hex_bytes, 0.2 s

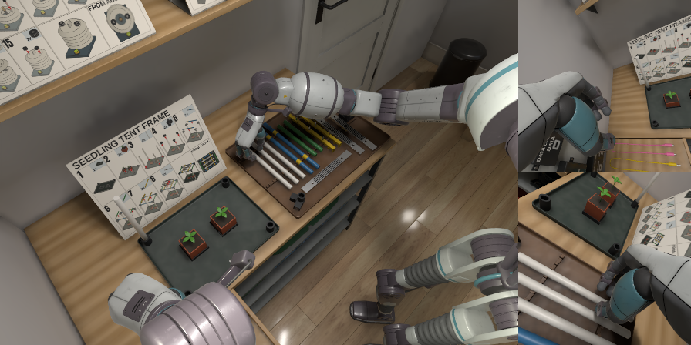R -26 945 746, 17 98 15, -73 22 -65, 20, tips 21 38 154, 34 78 155, 9 78 154. L -159 568 113, 0 100 0, 92 0 -40, 36, tips 21 -30 153, 34 -86 155, 9 -86 154. Base. Camera 1003, -1 82 57, 100 1 0

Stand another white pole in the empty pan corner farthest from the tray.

7FE80F84C800800800D50800800800800800800800800800800800800800800800B33800800800800800800800800800800800800
